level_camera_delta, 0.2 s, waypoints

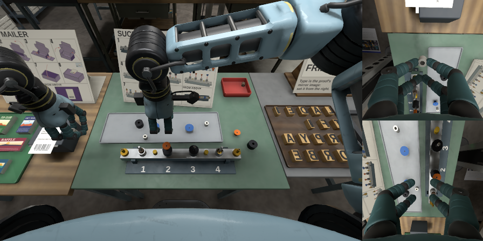R -49 369 230, 2 100 4, -1 4 -100, 28, tips 18 -22 131, 19 22 131, -19 22 131, -19 -22 131. L -312 397 219, 0 100 1, 0 -1 100, 11, tips 19 13 130, 19 -14 130, -19 -7 128, -19 5 128. Base. Head 0 57. Camera 561, 0 84 54, 100 0 0

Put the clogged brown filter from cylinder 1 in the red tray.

R427518470497500502501t500500500i500500499m500500500r500501500 L494501489499500500489t500491496i500515494m500509496r500492496 B500500500 E499500
